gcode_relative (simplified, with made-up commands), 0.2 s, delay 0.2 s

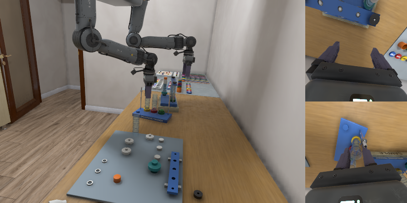R 172 75 118, 0 1 -100, -54 84 0, 37. L 310 386 222, 0 0 -100, -42 91 0, 94. Base. Camera 611 -888 428, -37 88 -31, 91 41 6

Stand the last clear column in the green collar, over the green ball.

T1 G91 G1 X3.1 Y-9.5 Z21.3 A0.1 B0.0 C-0.5 S41.9
